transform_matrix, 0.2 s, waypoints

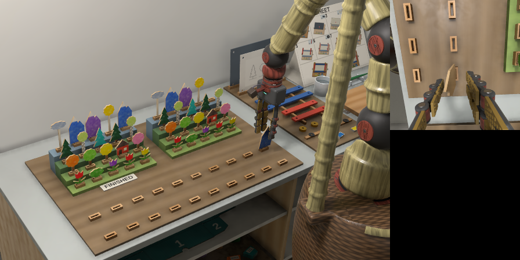R 472 114 91, -1 0 -100, 95 32 -1, 42. Base. Camera -1031 849 1155, 80 -26 -55, -28 -96 4
matrix: -0.320 0.947 -0.011 0.472 0.947 0.320 0.003 0.114 0.006 -0.010 -1.000 0.091; gripper: 0.042
base: 0.000 0.000 0.000

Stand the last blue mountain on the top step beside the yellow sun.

matrix: -0.329 0.944 -0.013 0.472 0.944 0.329 0.002 0.114 0.006 -0.011 -1.000 0.091; gripper: 0.002
